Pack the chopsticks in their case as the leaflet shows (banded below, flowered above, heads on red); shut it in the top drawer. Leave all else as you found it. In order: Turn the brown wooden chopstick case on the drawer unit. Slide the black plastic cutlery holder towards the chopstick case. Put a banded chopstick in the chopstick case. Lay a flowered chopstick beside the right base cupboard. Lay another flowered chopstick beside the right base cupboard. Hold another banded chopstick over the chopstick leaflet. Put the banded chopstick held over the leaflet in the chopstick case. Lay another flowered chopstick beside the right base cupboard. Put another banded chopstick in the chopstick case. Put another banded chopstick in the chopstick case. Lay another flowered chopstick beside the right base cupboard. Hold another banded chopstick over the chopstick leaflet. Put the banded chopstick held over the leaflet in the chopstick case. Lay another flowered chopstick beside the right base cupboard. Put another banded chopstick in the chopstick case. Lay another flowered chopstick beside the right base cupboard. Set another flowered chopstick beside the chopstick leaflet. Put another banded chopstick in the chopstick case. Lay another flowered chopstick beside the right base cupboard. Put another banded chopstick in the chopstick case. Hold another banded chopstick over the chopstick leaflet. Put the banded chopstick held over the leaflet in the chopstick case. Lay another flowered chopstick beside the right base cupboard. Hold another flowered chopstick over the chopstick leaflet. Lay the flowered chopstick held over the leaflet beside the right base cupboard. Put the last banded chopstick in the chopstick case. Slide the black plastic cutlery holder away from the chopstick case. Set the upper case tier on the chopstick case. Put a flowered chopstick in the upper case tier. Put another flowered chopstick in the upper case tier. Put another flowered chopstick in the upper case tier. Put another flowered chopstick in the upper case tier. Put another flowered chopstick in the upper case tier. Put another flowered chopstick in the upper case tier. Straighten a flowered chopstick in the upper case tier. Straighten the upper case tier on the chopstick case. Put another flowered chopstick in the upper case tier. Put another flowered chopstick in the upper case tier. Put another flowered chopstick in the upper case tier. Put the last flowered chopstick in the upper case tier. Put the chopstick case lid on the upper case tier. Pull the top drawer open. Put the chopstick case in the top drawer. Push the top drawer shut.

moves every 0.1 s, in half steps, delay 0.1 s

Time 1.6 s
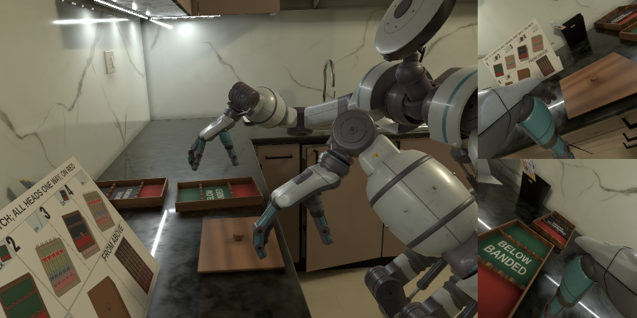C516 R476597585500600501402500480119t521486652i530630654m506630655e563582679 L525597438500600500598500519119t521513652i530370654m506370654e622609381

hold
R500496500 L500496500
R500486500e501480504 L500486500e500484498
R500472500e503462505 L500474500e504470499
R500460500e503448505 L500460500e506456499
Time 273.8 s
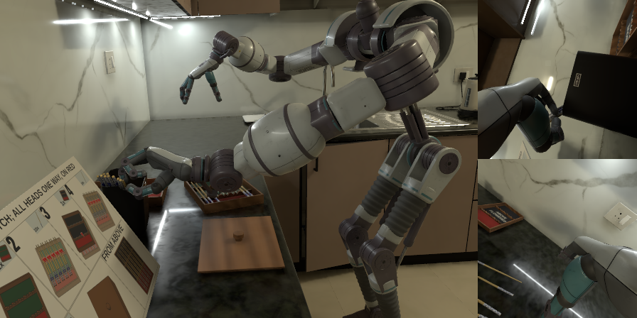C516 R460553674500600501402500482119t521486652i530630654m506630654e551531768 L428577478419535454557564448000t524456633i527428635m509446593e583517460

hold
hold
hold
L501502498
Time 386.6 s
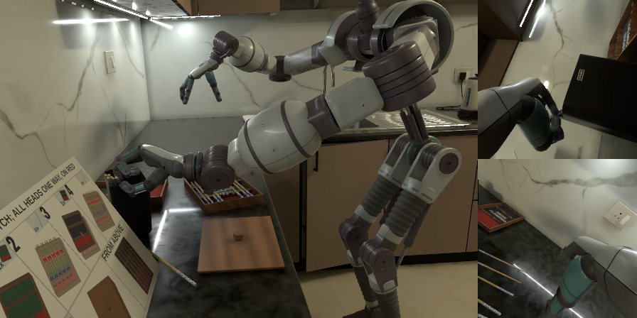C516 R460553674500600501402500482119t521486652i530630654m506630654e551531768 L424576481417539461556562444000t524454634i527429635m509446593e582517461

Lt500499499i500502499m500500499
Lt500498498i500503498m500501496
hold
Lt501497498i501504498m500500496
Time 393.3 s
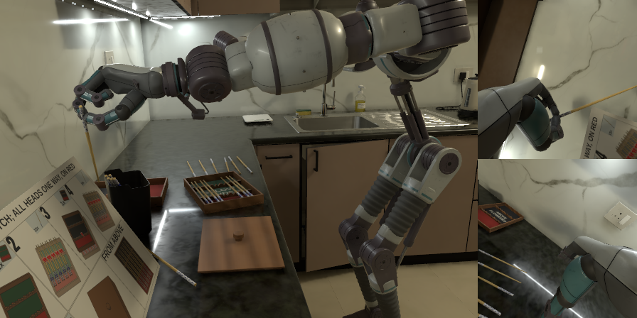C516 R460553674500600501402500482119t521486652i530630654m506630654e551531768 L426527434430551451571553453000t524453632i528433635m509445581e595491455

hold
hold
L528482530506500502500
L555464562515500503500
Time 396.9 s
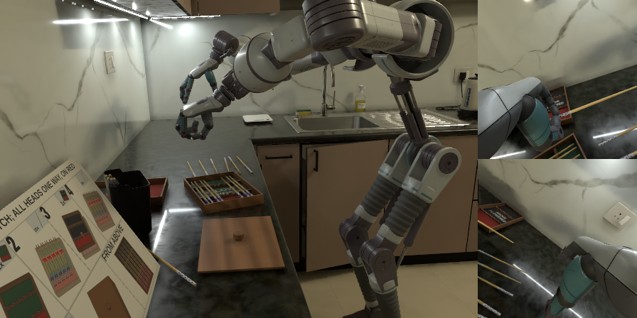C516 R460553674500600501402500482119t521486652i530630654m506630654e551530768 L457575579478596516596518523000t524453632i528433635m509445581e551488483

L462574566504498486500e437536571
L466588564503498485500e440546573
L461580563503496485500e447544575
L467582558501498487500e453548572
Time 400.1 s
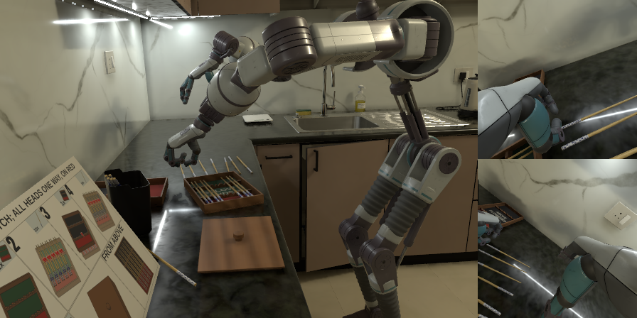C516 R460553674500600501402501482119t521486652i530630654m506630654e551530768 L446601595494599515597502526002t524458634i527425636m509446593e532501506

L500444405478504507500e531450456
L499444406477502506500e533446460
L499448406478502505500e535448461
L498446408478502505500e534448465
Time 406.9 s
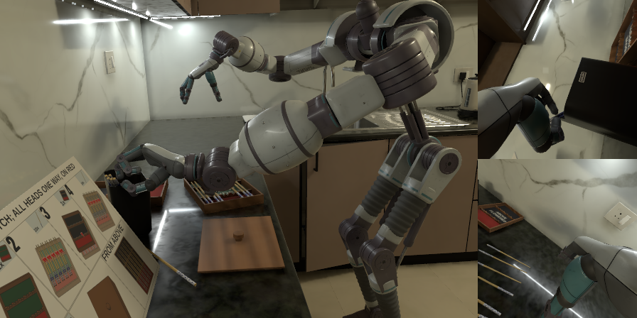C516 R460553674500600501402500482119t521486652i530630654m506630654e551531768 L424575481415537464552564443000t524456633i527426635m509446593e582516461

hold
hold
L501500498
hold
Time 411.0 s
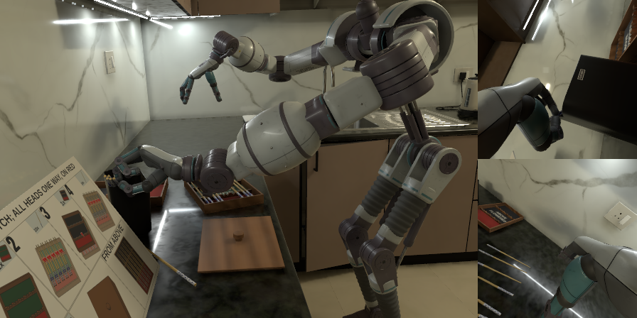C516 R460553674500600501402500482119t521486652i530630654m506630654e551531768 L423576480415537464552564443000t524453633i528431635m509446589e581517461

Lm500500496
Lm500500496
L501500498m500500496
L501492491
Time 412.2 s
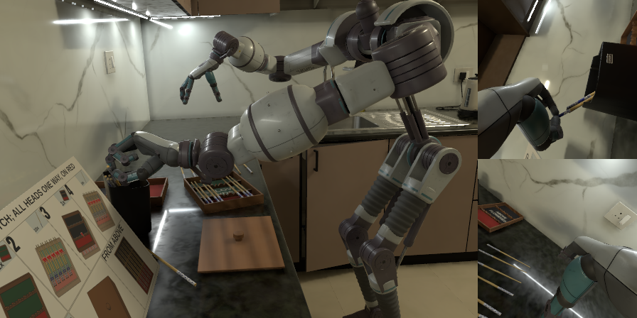C516 R460553674500600501402501482119t521486652i530630654m506630654e551531768 L424564468417540461556562445000t524453633i527431635m509445581e586511458

L501464465
L502474475500496496500
L499484483
L499488490
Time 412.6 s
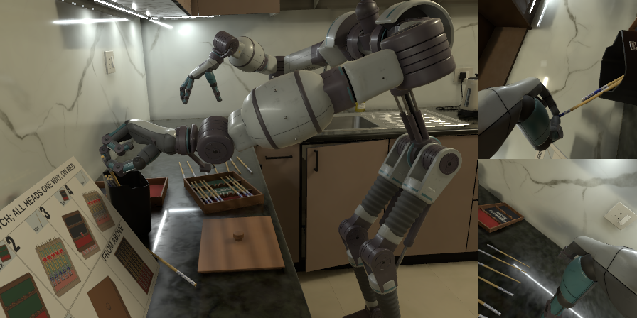C516 R460553674500600501402500482119t521486652i530630654m506630654e551531768 L424557461420543459560560447000t524452633i528432636m509445581e589507456

L499496494
L499498497
hold
hold
L500472474500496496500
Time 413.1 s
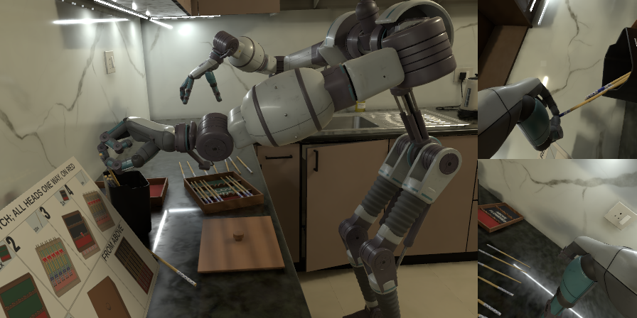C516 R460553674500600501402500482119t521486652i530630654m506630654e551531768 L424556460420543459560560447000t524452633i528432636m509445581e590506456

L500444448500492493500e510464495
L502424435499490490500e513450494
L504430436499492490500e509452497
L502432435501494491500
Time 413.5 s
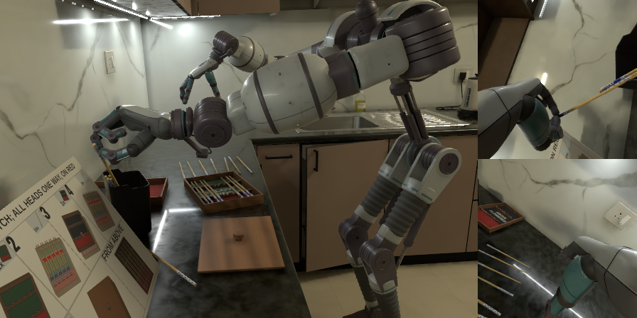C516 R460553674500600501402500482119t521486652i530630654m506630654e551531768 L424547451424546455565557449000t524452633i528432636m509445581e591500455

L499432435
L500444445
L502456453500498500500
L502466468
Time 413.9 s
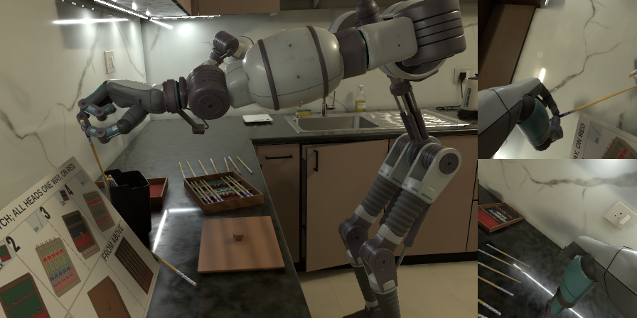C516 R460553674500600501402500482119t521486652i530630654m506630654e551531768 L425533439427550453568555451000t524452633i528432636m509445581e594496455

L500472478
L500486486
L499492490
L500496496
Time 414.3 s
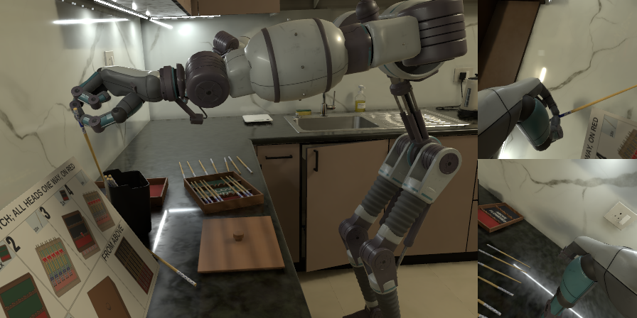C516 R460553674500600501402500482119t521486652i530630654m506630654e551531768 L425528433427549453568555452000t524452633i528432636m509445581e594497454

hold
hold
hold
L519476529512500503500
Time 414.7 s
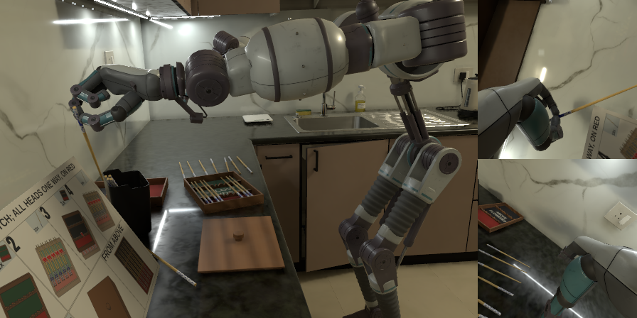C516 R460553674500600501402500482119t521486652i530630654m506630654e551531768 L425527433427549453568555452000t524452633i528432636m509445581e594497454

L540454557523502508500
L554440571531500511500
L556452575533500507500
L554458578536498504500
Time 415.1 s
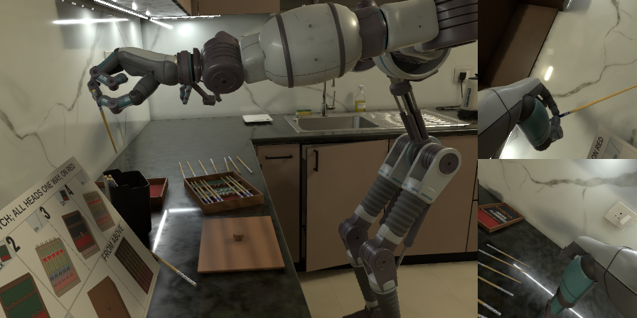C516 R460553674500600501402501482119t521486652i530630654m506630654e551531768 L433519444424552461565566461000t524452633i528432636m509445581e602489452

L553472580535496501500e555468493
L554482583534494498500e549492491
L557492582537494495500e547512490
L557502582536492492500e541516491
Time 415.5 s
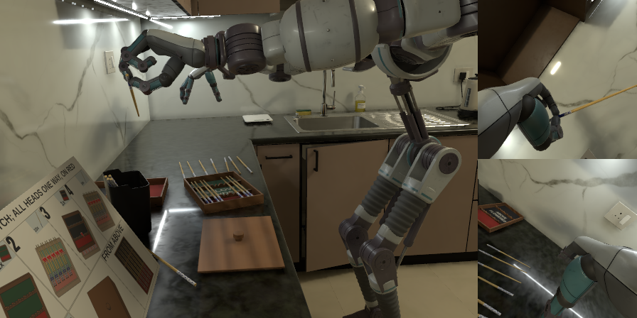C516 R460553674500600501402501482119t521486652i530630654m506630654e551531768 L444514461425560473565573481000t524452633i528432636m509445581e613484450

L557512582533492490500e532510495
L553522580530490486500e525512495
L550532578530490484500e517512496
L549542575529490481500
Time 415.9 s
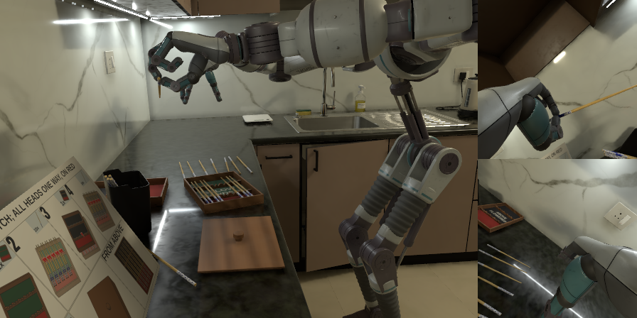C516 R460553674500600501402500482119t521486652i530630654m506630654e551531768 L456517478431571483571570503000t524452633i528432636m509445581e620487449

L548548574526490481500
L545554570523490479500
L543558566522492476500
L540564564521492475500e483490504
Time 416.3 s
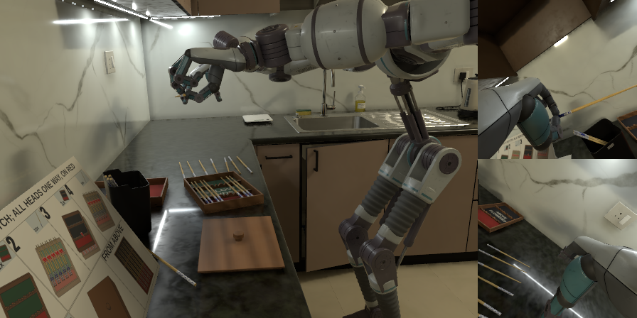C516 R460553674500600501402500482119t521486652i530630654m506630654e551531768 L467528494443582493579558520000t524452633i528432636m509445581e622488449

L538568563518492476500e479490503
L536570559516494475500e472490506
L535576556515494474500e471492505
L535576553515494474500e464494508
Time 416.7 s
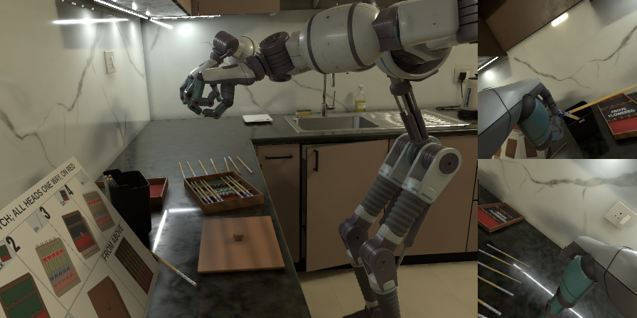C516 R460553674500600501402501482119t521486652i530630654m506630654e551531768 L475543507457590502586540531000t524452633i528432636m509445581e618487449

L533580552513494473500e459494509
L530578550512496474500
Re500498500 L529582550509496475500e458514506
L529584547509498475500
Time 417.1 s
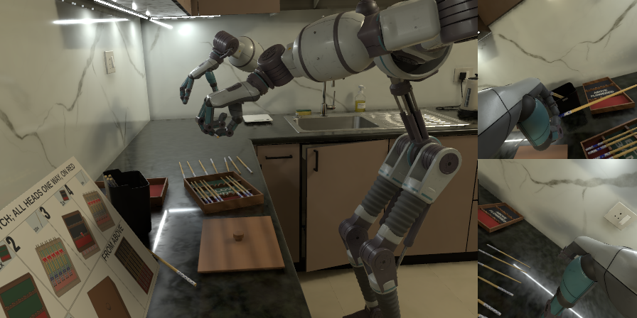C516 R460553674500600501402500482119t521486652i530630654m506630654e551531768 L483560518474596509590521537000t524452633i528432636m509445581e610486451

L528586545509498475500
L527586543507498474500
L527588543507498474500e444508516
L526588545507500474500e443508518
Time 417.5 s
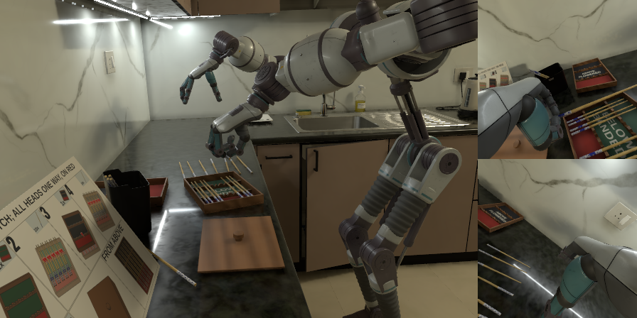C516 R460553674500600501402500482119t521486652i530630654m506630654e551531768 L490578527492599514592502540000t524452633i528432636m509445581e601490453

L525588542506500476500e446514517
L522582536505500477500e448514518
L519572529505500482500e456514517
L510548518e471510512
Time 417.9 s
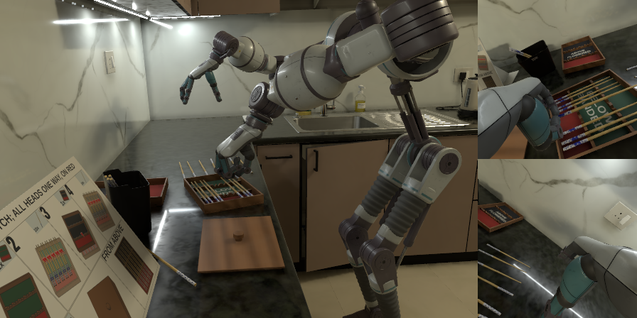C516 R460553674500600501402501482119t521486652i530630654m506630654e551531768 L495596536508598519591485540000t524452633i528432636m509445581e589492457

L505528508e487508506
L503516499t501497499i500504498m500500499
L499506497500500500500
L501504498
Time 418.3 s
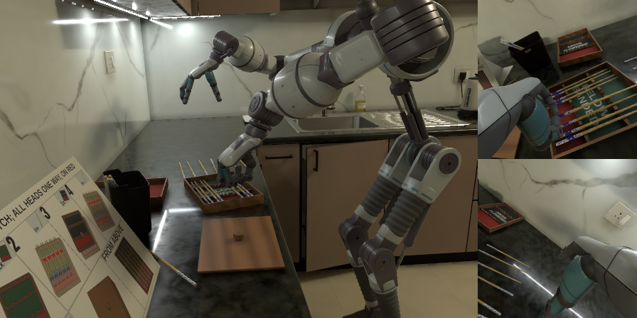C516 R460553674500600501402500482119t521486652i530630654m506630654e551530768 L496601537511598519590482539000t524452633i528432636m509445581e585494458

L500504500
hold
hold
hold
L500520500503504502500
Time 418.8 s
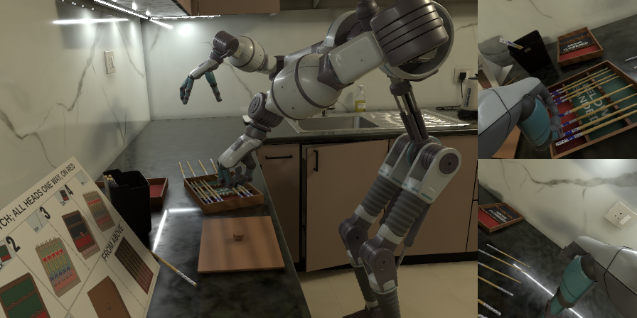C516 R460553674500600501402500482119t521486652i530630654m506630654e551530768 L496602537511597519590482539000t524452633i527432636m509445580e585495458

L500540500505506503500
L501542498506504502500
L501526498503502502500e507524497
L500516500e507524497
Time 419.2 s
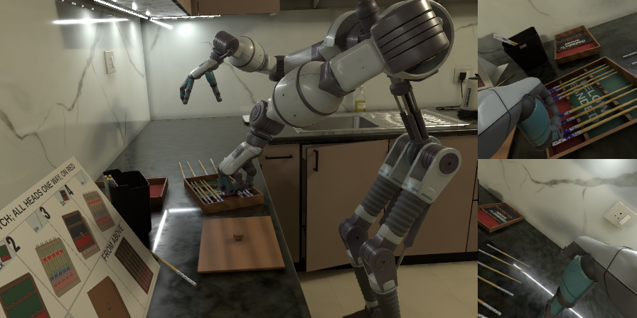C516 R460553674500600501402500482119t521486652i530630654m506630654e551531768 L496608538511597522591482536000t524452633i527432636m509445580e585498458

L502514501e507524497
L500508500e503516499
hold
hold
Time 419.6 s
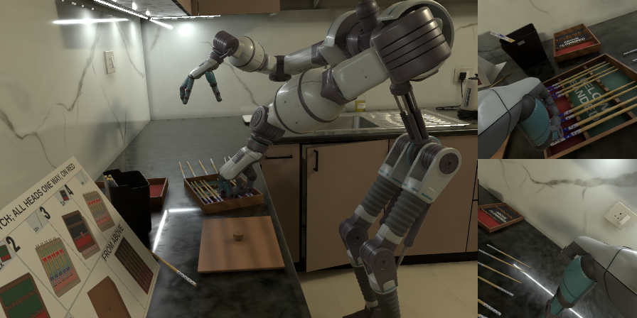C516 R460553674500600501402500482119t521486652i530630654m506630654e551530768 L496611537510597522592482536000t524452633i527432636m509445580e586502458

hold
hold
hold
Lt500499499i500502499
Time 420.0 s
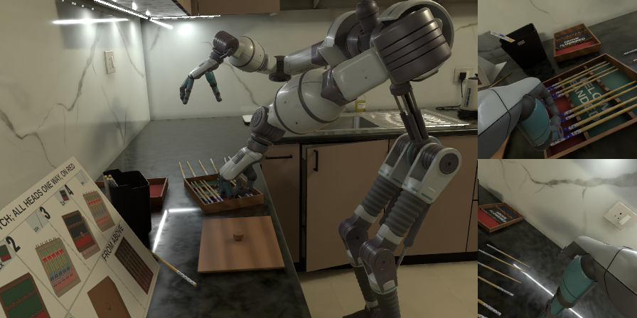C516 R460553674500600501402500482119t521486652i530630654m506630654e551531768 L496611537510597522592482536000t524452633i527432636m509445580e586503458

Lt500500499i500500501
Lt500501500i500499500
Lt500501500
Lt500501500i500498499
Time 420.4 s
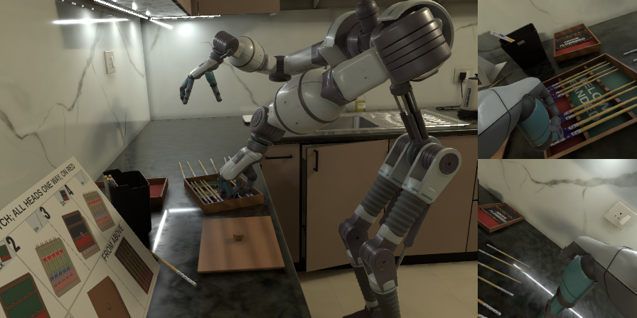C516 R460553674500600501402500482119t521486652i530630654m506630654e551531768 L496611537510597522592482536000t524453633i527432636m509445580e586503458

Lt500502500
Lt500505500i499494500m500501506
Lm500501508
Lm500501509
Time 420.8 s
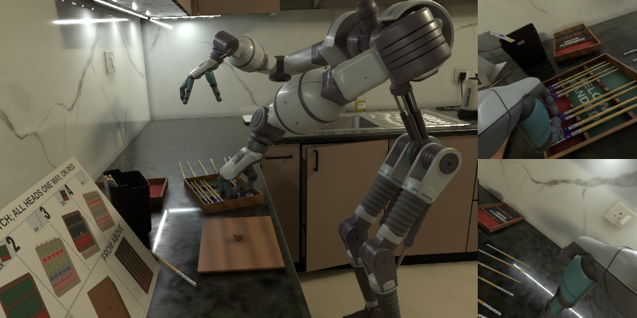C516 R460553674500600501402500482119t521486652i530630654m506630654e551531768 L496611537510597522592482536000t524456633i527428635m509446583e586503458

Lm500500507
L498492499
L498478499
L498460499m500499501
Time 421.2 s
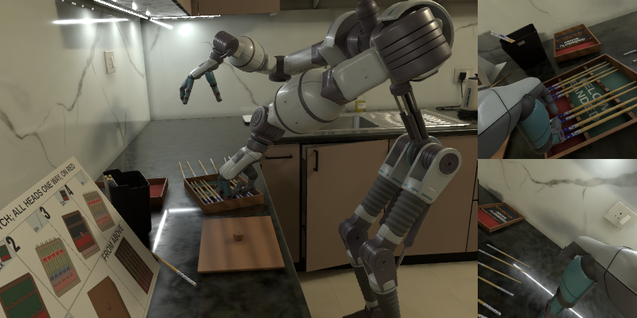C516 R460553674500600501402500482119t521486652i530630654m506630654e551531768 L496610537510597522592482536002t524458633i527425636m509446592e586502457

L498446499
L489438483494502501500e512468496
L473434464485506505500
L460432448476508508500
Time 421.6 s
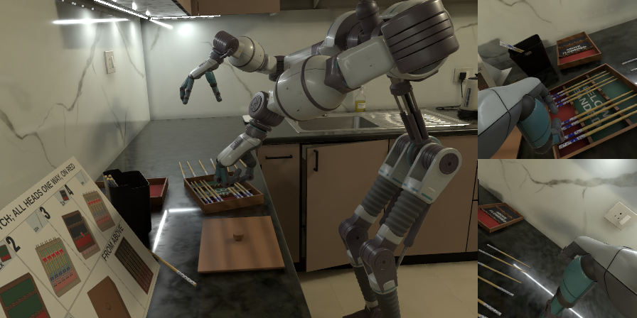C516 R460553674500600501402500482119t521486652i530630654m506630654e551531768 L495598535509598520592485535003t524458633i527425636m509445592e589498456

L453434441473508509500
L450434437473508509500e502466501
L450434437471508508500e498464503
L452436438471508508500e498470503
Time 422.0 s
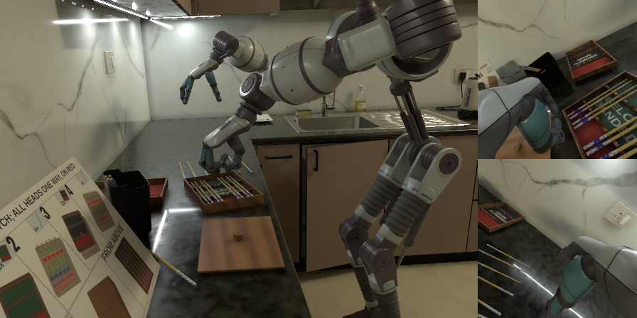C516 R460553674500600501402501482119t521486652i530630654m506630654e551531768 L485585522503600501595497532003t524458633i527425636m509445592e590492456

L450436437471506508500e494472506
L451442435470506507500e490470508
L449438436470506507500
L449440436470506507500
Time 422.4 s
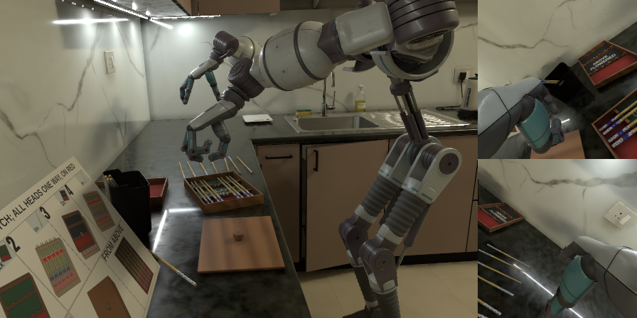C516 R460552674500600501402500482119t521486652i530630654m506630654e551531768 L474571508498598480596508526003t524458633i527425636m509445592e590485457

L450446434471504505500
L448444433469502504500e481476511
L448444433469502504500e477472516
L448446433469502504500e479476515
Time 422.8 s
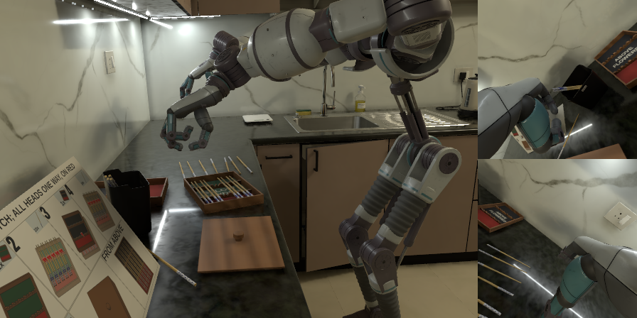C516 R460553674500600501402500482119t521486652i530630654m506630654e551530768 L463559493494592460596515521003t524458633i527425636m509445592e587481459

L448448433469502504500
L446446432467500503500e476500511
L447452430468498501500e470506514
L450460434471498500500e471500515
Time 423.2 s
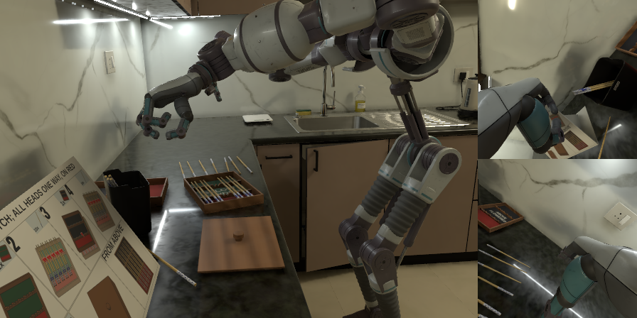C516 R460553674500600501402500482119t521486652i530630654m506630654e551531768 L452548478493581441596521517003t524458633i527425636m509445592e582477462

L457468446476498501500e473494516
L467474459480498501500e476492515
L478480471484500502500
L486486481490500501500
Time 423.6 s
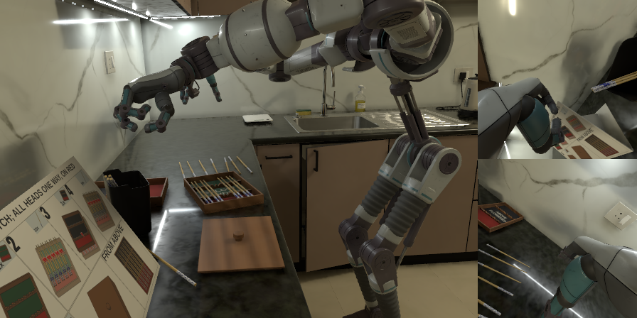C516 R460553674500600501402501482119t521486652i530630654m506630654e551531768 L444540467494570429596524515003t524458633i527425636m509445592e577476465

L492494487494500501500
L494498494497500501500
hold
hold
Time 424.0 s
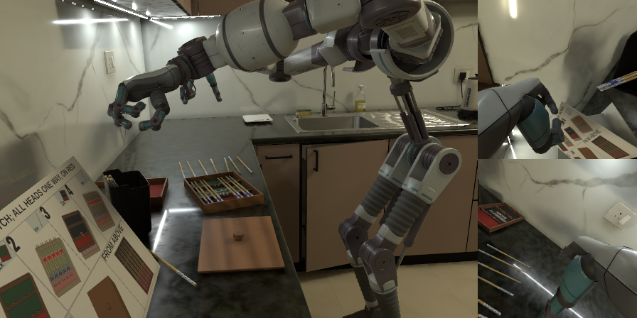C516 R460553674500600501402500482119t521486652i530630654m506630654e551531768 L442539464494568427596524514003t524458633i527425636m509445592e575476466

hold
L485522519503492492500
L471544538507484485500
L459556552508480481500
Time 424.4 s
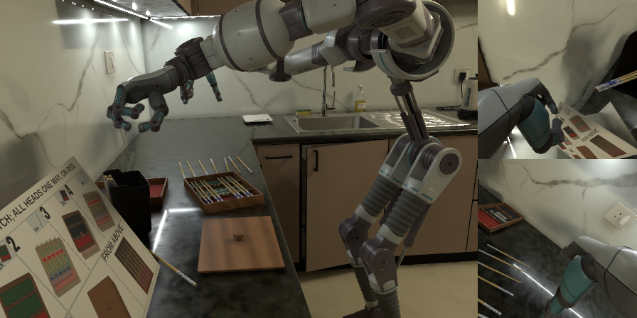C516 R460552674500600501402500482119t521486652i530630654m506630654e551531768 L441542466498569428596521518003t524458633i527425636m509445592e573476467

L459554552506482483500e413510565
L466546545505484484500
L478534534505486489500
L488528523504490491500
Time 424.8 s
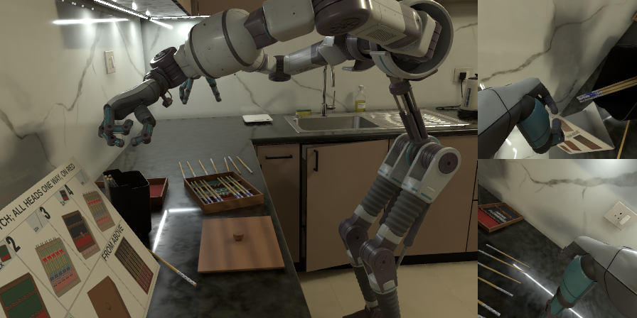C516 R459553674500600501402501482119t521486652i530630654m506630654e551530768 L434552476516571432595509531003t524458633i527425636m509445592e555478480

L487516516503494495500
L491512511502496497500
L494508506
L498502503
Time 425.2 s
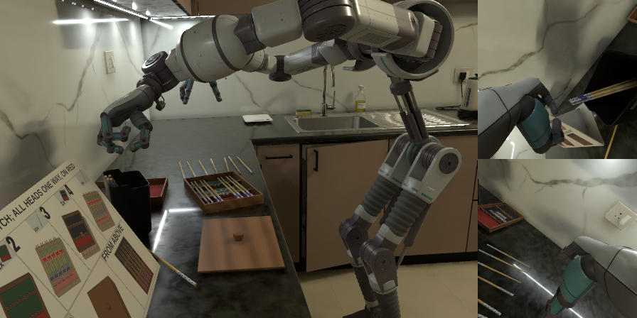C516 R460553674500600501402501482119t521486652i530630654m506630654e551530768 L432556479522572434593504535003t524458633i527425636m509445592e549481486

hold
hold
hold
L492512505500514504500t500498500i500502500
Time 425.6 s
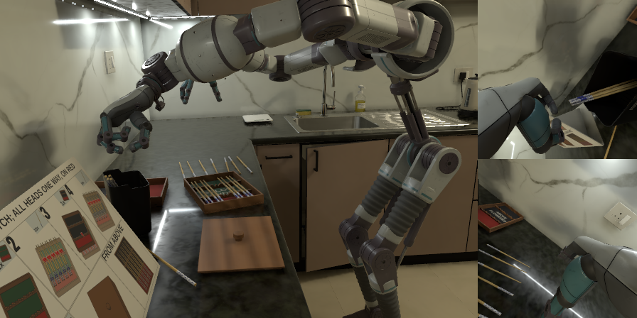C516 R460553674500600501402500482119t521486652i530630654m506630654e551530768 L432556480522572434594504535003t524458633i527425636m509445592e549482486

L486524510496528509500i500502499e522504476
L488532511497536512500t500499500i500501500e531508467
L488532511497538512500e531512467
L485530512497538512500e530516469
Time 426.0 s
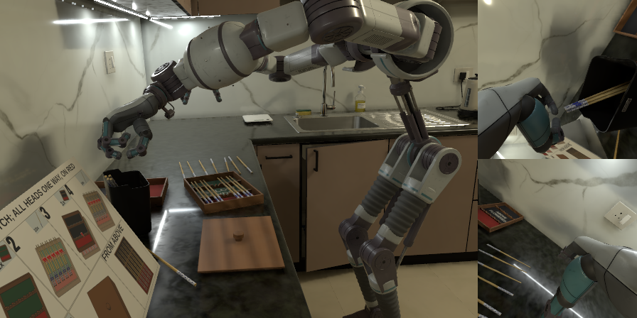C516 R460553674500600501402500482119t521486652i530630654m506630654e551531768 L429561482504571430598511517000t524457633i527427635m509445592e552483482

L485532512497538512500e530522469
L485534512499538513500e533524467
L486532510499536513500e531526470
L488530504498532511500e525526476
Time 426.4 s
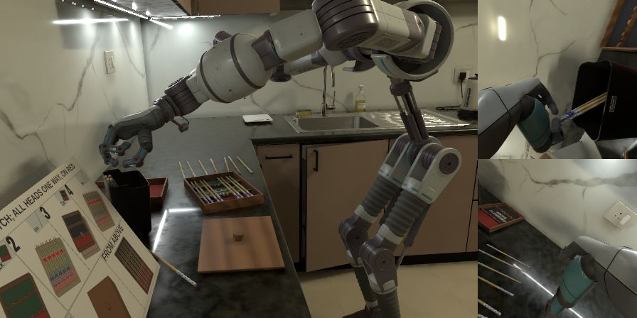C516 R460553674500600501402500482119t521486652i530630654m506630654e551531768 L425567484480569431598519491001t524457633i527426636m509445592e558486476

L489528498499524509500e519526481
L492528490498514506500e512520489
L491524485
L489520481
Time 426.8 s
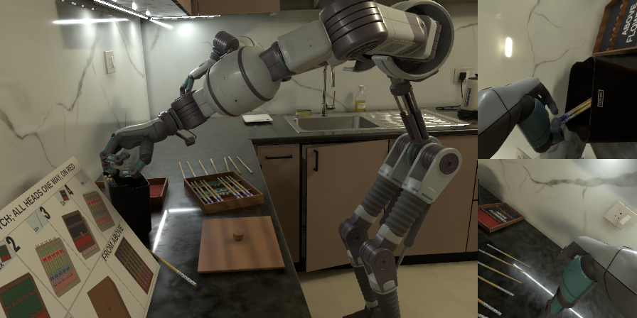C516 R460553674500600501402500482119t521486652i530630654m506630654e551531768 L422572484467567433594524477001t524457633i527426636m509445592e561491473

L491522480
L496512488
hold
hold
